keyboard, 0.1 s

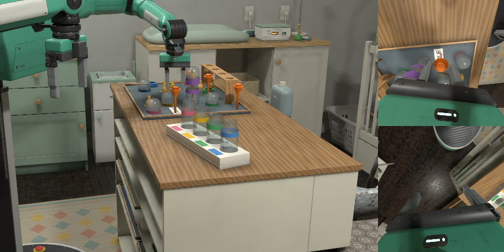R -288 288 1222, 0 100 0, 35 0 94, 110. L -47 430 1872, 1 100 1, -100 1 2, 44. Base. Camera 1385, 0 30 95, 100 -1 0

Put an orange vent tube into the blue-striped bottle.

L> x24
